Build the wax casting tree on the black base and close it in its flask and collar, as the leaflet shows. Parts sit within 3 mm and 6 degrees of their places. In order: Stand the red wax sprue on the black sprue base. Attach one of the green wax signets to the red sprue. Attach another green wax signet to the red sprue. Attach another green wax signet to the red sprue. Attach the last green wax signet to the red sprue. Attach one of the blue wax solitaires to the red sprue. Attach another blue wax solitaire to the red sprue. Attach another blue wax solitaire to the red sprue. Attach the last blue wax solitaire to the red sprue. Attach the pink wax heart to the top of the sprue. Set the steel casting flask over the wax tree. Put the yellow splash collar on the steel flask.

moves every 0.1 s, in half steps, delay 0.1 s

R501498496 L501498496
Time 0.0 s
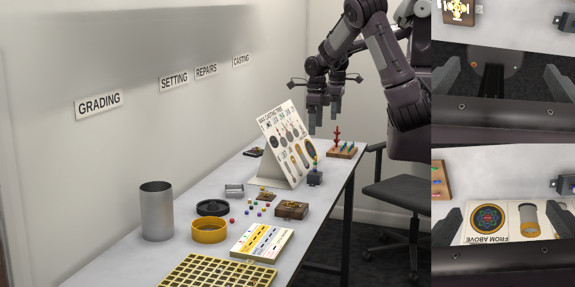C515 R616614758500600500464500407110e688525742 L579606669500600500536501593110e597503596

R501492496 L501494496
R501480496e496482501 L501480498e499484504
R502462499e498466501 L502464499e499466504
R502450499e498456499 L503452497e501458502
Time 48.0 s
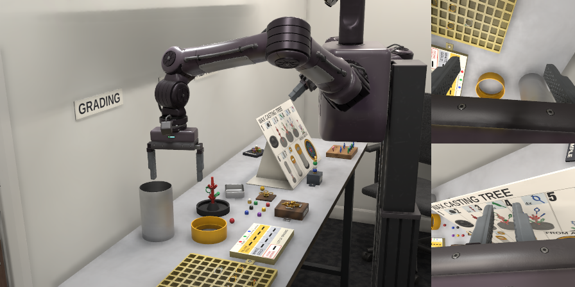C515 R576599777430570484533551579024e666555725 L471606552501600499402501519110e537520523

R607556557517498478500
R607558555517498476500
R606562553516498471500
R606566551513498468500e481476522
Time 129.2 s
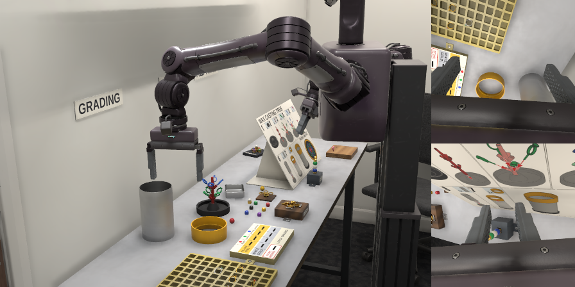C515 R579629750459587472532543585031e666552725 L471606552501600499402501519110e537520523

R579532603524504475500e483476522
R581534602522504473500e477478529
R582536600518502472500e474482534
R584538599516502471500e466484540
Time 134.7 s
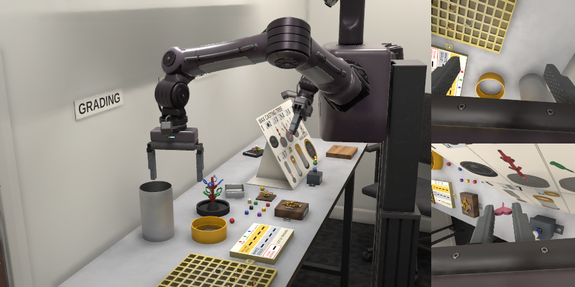C515 R566622728462575446523564573022e660553732 L471606552501600499402501519110e537520523

R441466392487486486500e437514561
R443470392491486481500e413510571
R444472395496486478500e390502575
R444474397500486477500e364492576
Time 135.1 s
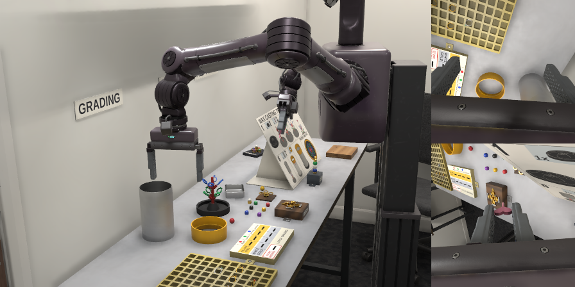C515 R553615704478574437524567570022e646557745 L471606552501600499402501519110e537520523

R443478399505486476500
R443482401509486476500
R439490406514488479500
R436496411519490485500
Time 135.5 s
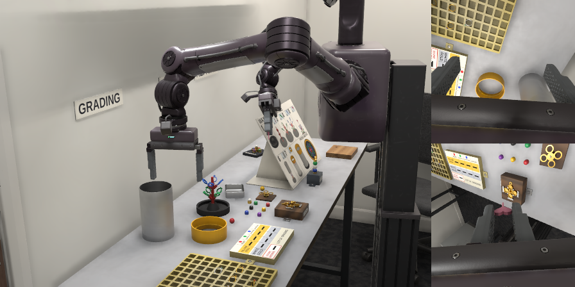C515 R539611682499580440528558576022e612553759 L471606552501600499402501519110e537520523

R430504418522490488500e310466465
R422512424527490491500e314464437
R413524434532492497500e330458410
R406534442537492502500e349456389
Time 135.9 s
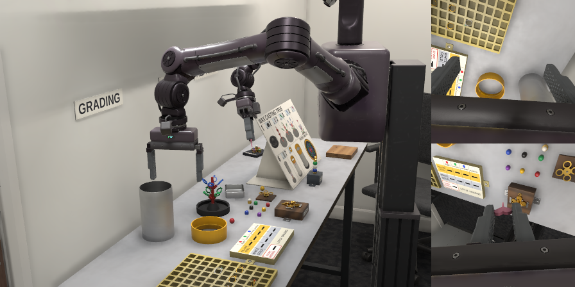C515 R522613664511589456526540588022e570546752 L471606552501600499402501519110e537520523

R401542453542494508500e369464374
R400548464544494512500e392460359
R411550475539496515500e423458366
R427548486532496517500e449476388
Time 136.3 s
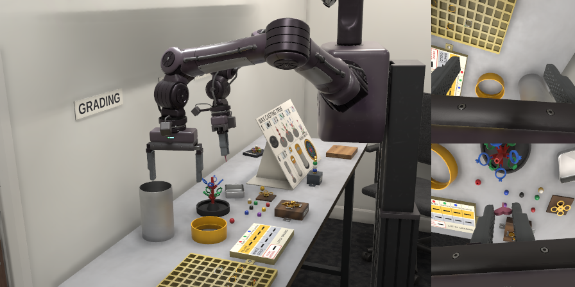C515 R502622655509598482522516596022e541537725 L471606552501600499402501519110e538520522

R453542497521498512500e467500424
R481534503510498507500
R496522505
R503508505501500502500
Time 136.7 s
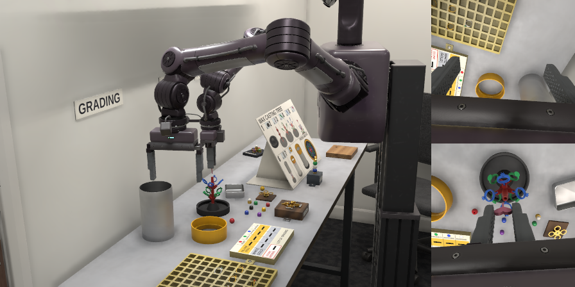C515 R491632653501600500519500598022e533534708 L471606552501600499402501519110e538520522

hold
hold
hold
hold
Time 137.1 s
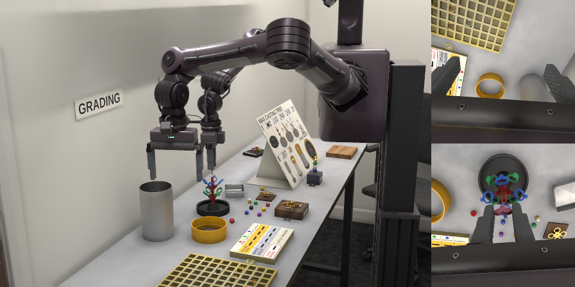C515 R491632653500600500519500598022e533535708 L471606552501600499402501519110e538520522

R503500503
R504500507
hold
hold
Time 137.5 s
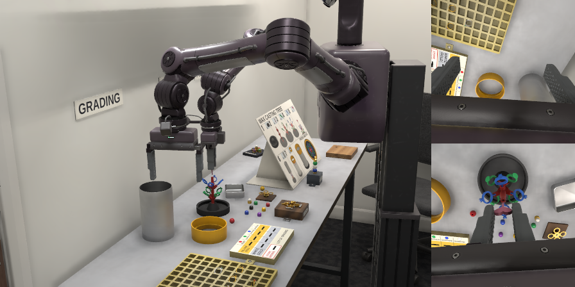C515 R491632654500600500519500598022e533535708 L471606552501600499402501519110e538520522

R504498501
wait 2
R504500501501500502500
R504504501500502506500
R504506501500502508500
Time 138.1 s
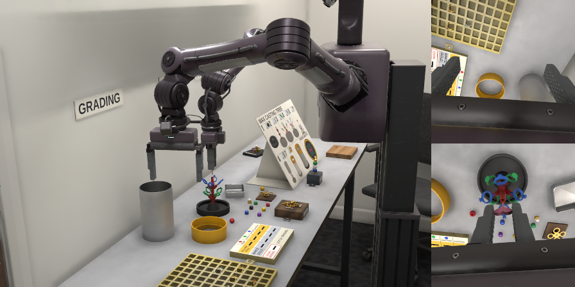C515 R491632653499600501519499598022e533535708 L471606552501600499402501519110e538520522

R504506501502502507500
R504508501
R502512501
R502514501
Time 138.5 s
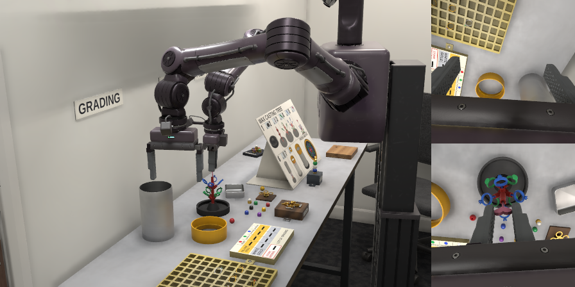C515 R491634653495600502520499598022e533536709 L471606552501600499402501519110e538520522

R503512503499500502508
R503506503
hold
hold
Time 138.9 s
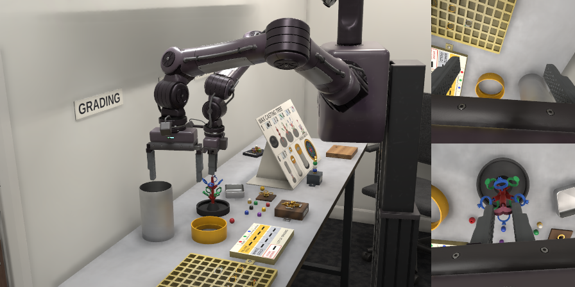C515 R491637653494600502521499598022e533537709 L471606552501600499402501519110e538520522

hold
hold
hold
hold
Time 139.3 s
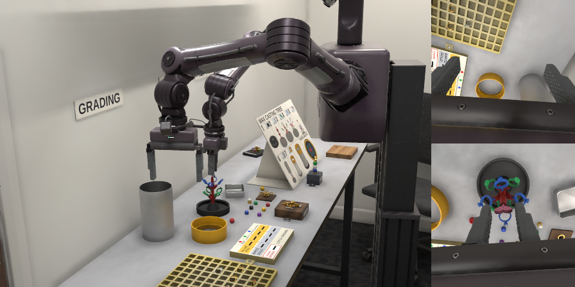C515 R491637653494600502521499598030e533537709 L471606552501600499402501519110e538520522

R504482501 L497502518
R508464502 L489506538504498499500
R516452511496500499500 L478510562508496500500
R526446520492500500500 L470512583513496499500e454514537
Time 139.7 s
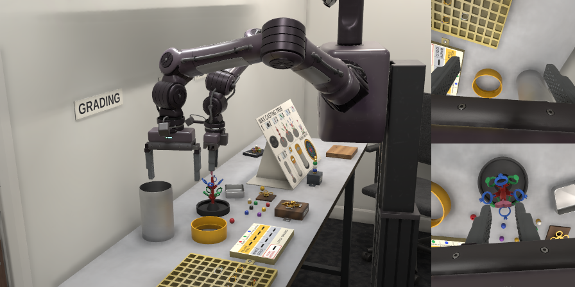C515 R492632653494600502520500598030e534535709 L469607557501600502402501518110e535520524

R542444535487500501500 L465514602517494499500e447526541
R559444550483500501500 L462518614521494500500e446530545
R569446557479500502500 L459520615523494500500e445540547
R571450557475500501500 L460522613523492498500e449542550
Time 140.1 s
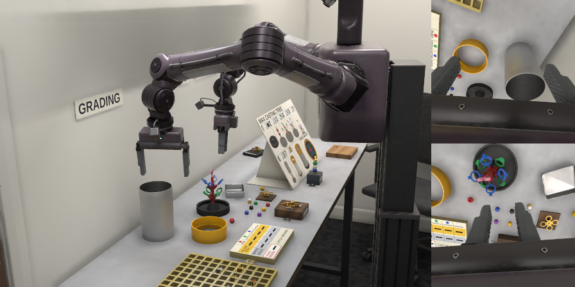C515 R502620662493599491520511597030e544530725 L460611580502599515401500514110e525524533

R572452556473500501500 L459528609521492498500
R572454556475500501500 L459532601519494499500
R572454556475500499500 L466536584517496499500
R570454555477498500500 L477538560513498499500
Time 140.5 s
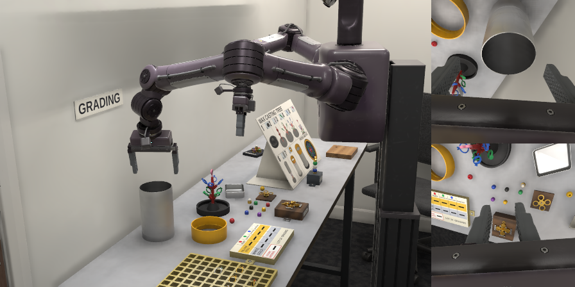C515 R517609674491595471520530593030e568533748 L451618603503595530400501509110e515532544

R567456556479498500500 L487536530506498502500
R563460551484500500500 L498528508
R547470538488500499500 L502514499
R531480523 L501504496502500501500
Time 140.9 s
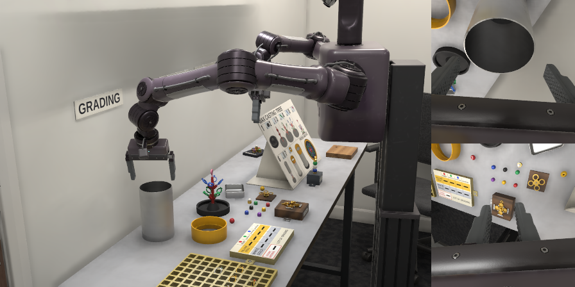C515 R531600686490590458520543588030e596543759 L448625610503594533400500508110e511538550

R514490510498500499500
hold
hold
hold
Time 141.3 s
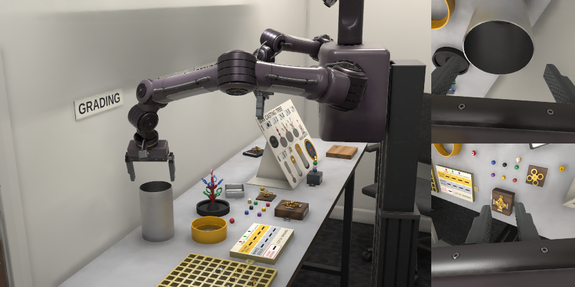C515 R533598689490589456520545587030e602546759 L448626609503594534400500508110e511539550

R504498499
hold
L504496499
R503498497 L507496498
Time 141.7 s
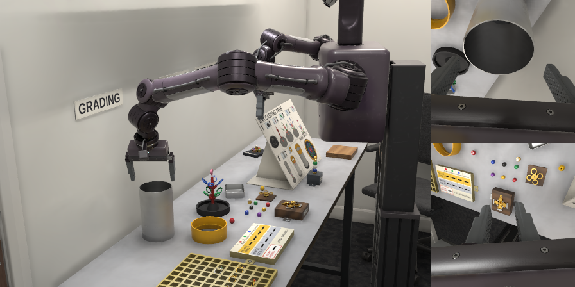C515 R533598689491589456520545587030e602546759 L448626609503594534400500508110e511539550

hold
hold
hold
L507512504
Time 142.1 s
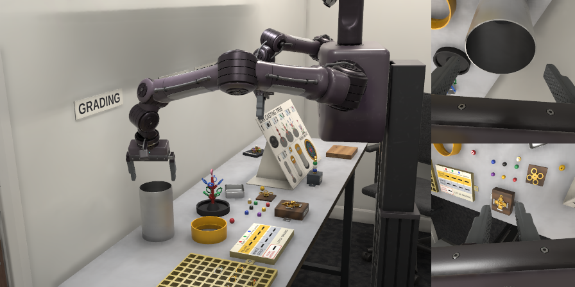C515 R533598688491589456520545587030e602546759 L448625609503594534400500508110e511538549

L510526507
L509538505
L506544502
L504548499
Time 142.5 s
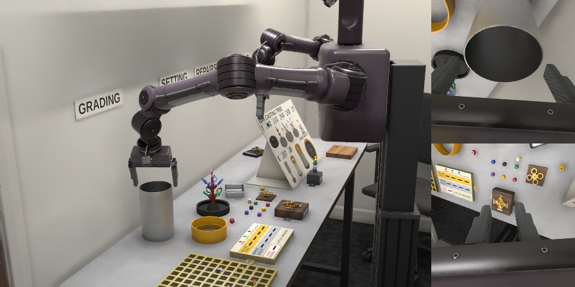C515 R533598688491589456520545587030e602546759 L450632611503594534400500508110e511541549

L502546499
L502540499
L502530499
L502516499
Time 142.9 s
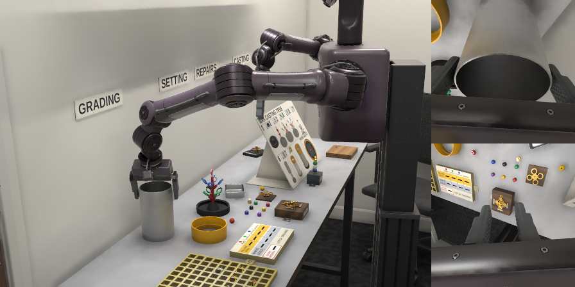C515 R533598688491589456520545587030e602546759 L450642611503594534400500508110e510546551

hold
L502498499
L502498499499500502460
L502498499499500502460
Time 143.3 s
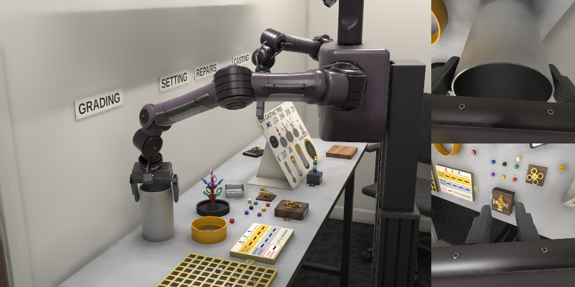C515 R533598688491589456520545587030e602546759 L450643611503594534400500508110e509547551

L502498499500500500460
hold
L502498499500500500460
L503500497500500500490
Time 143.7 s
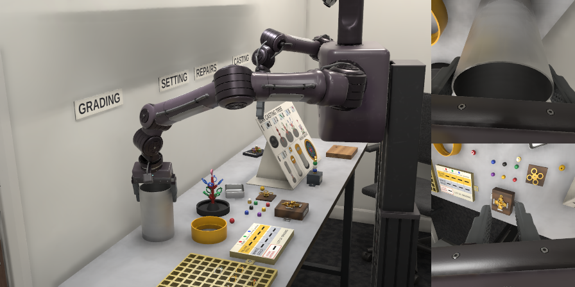C515 R533598688491589456520545587030e602546759 L450643611503594534400500508100e509547551

L503500497500500500490
L502500499500500500490
hold
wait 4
L503484497
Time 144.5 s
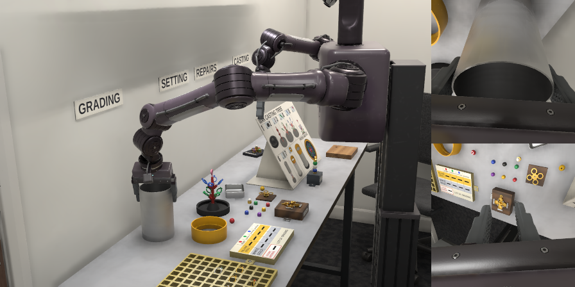C515 R533598688491589456520545587030e602546759 L450643611503594534400500508100e509547551

L502468499
L505446505
L515428513
L529420529
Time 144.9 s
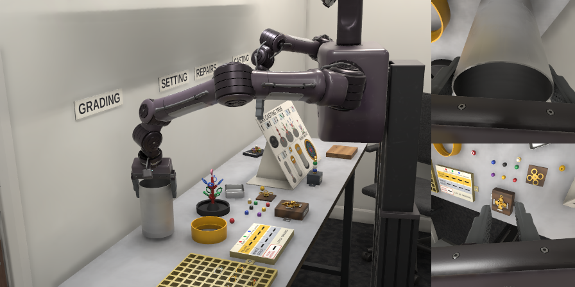C515 R533598688491589456520545587030e602546759 L450638611503594534400500508100e510545550

L542420543
L550420551
L549420553
L549418553
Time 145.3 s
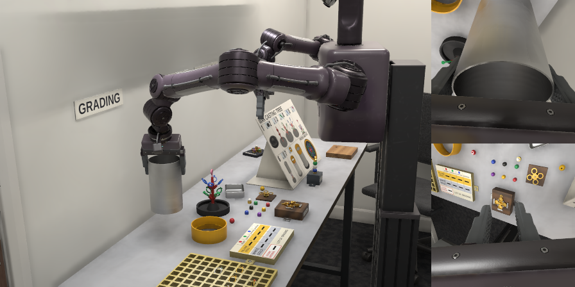C515 R533598688491589456520545587030e602546759 L458622619503594533400500508100e512537548

L550418550502500501500
L554422553
L559430556
L565444564
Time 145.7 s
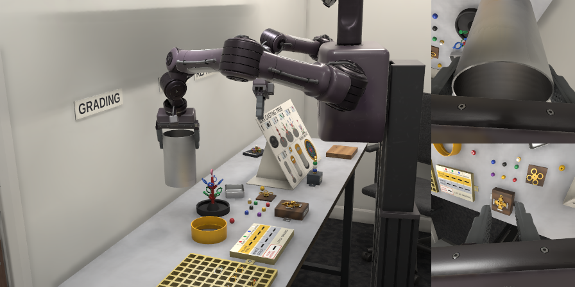C515 R533598688491589456520545587030e602546759 L469605631502594534400500507100e514530548

L568460569
L569478571e493488540
L565490566e492490542
L554506553
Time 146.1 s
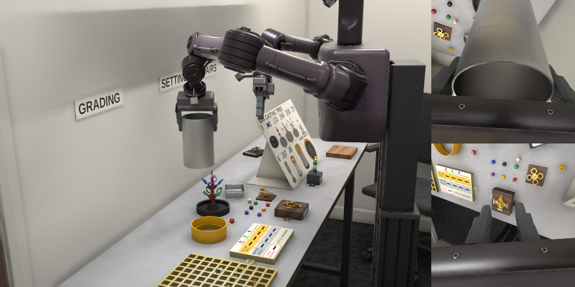C515 R533598689491589456520545587030e602546759 L483597647502594534400500507100e514526555

L540516536
L520522516
L506518502
L502508494
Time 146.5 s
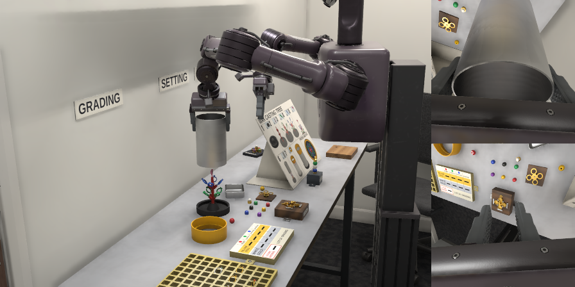C515 R533598689491589456520545587030e602546759 L491601656502594534400499508100e512527560

hold
hold
hold
L504514495
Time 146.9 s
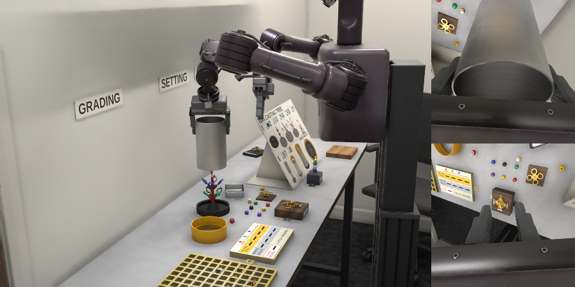C515 R533598688491589456520545587030e602546759 L491603656502594534400500508100e511528560

L502534492
L503550490501500498500
L502558494
L502572494
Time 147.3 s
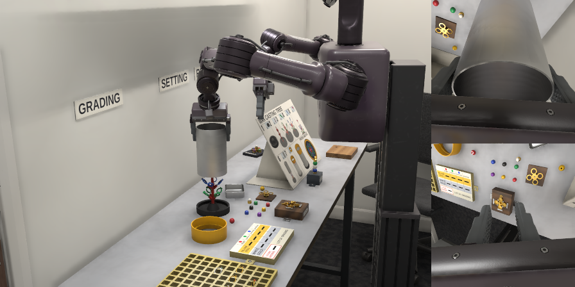C515 R533598689491589456520545587030e602546759 L491610655502594534400500508100e510532560

L503578497
L503578497
L503572497
L503554497
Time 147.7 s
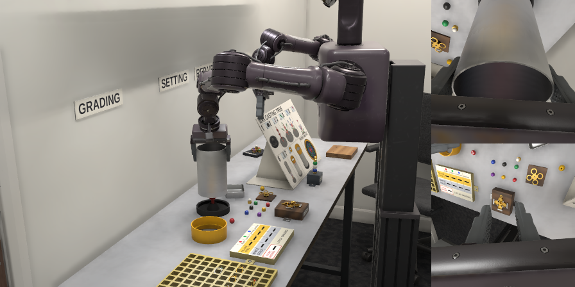C515 R533598689491589456520545587030e602546759 L491628655503594534400500508100e508541562

L503534497e497512512
L503520497
L501512496
L503510497
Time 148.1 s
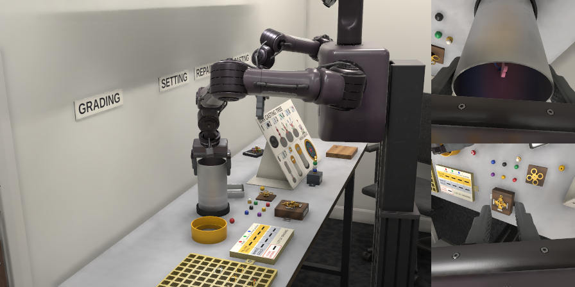C515 R533598689491589456520545587030e602546759 L491638655503594534400500508100e507545563

L503510497
L503504497
hold
hold
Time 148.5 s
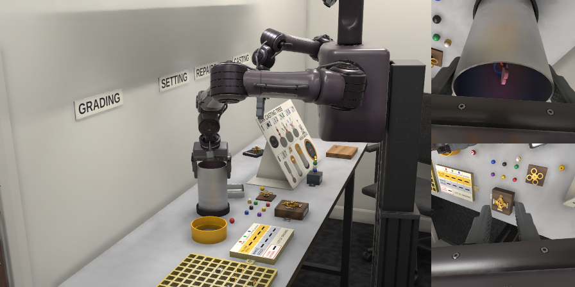C515 R534598689491589456520545587030e602546759 L491641656503594534400500508100e507547564

hold
L501494496
hold
hold
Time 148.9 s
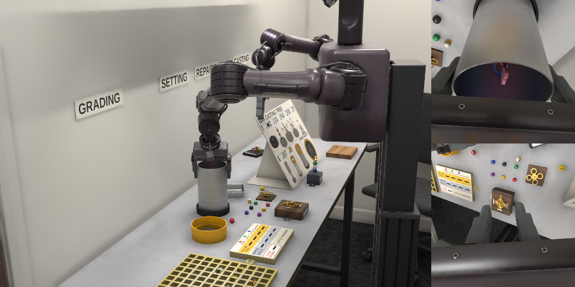C515 R533598689491589456520545587030e602546759 L491641655503594534400500508100e507547564

hold
L503494497
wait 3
L503498497500500500510
hold
hold
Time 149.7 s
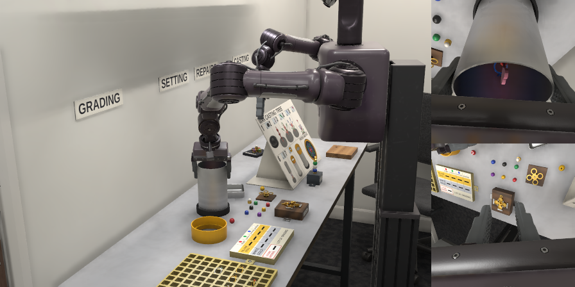C515 R533598689491589456520545587030e602546759 L491641655503594534400500508100e507547564

hold
hold
hold
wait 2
L501500498
